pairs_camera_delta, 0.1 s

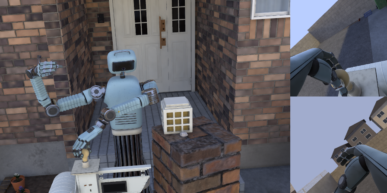R -490 -172 1680, 100 -5 5, 6 2 -100, 108, tips 16 23 126, 25 155 127, 7 155 127, -11 156 122, -28 156 103. L -330 305 1637, 7 94 34, 81 -25 52, 47, tips 16 -58 128, 25 -121 127, 7 -122 128, -12 -117 123, -28 -119 106. Camera 2122, -6 -94 -34

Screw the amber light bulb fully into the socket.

R: position x=+0 y=+0 z=+0 | L: position x=+1 y=+0 z=-2 rotation rx=+0.8 ry=+13.6 rz=+4.9 grip=-15 thumb thumb_x=+0 thumb_y=-9 thumb_z=-1 index index_x=-1 index_y=+8 index_z=-1 middle middle_x=+0 middle_y=+7 middle_z=-1 ring ring_x=+0 ring_y=+0 ring_z=+0 little little_x=+0 little_y=+0 little_z=+0
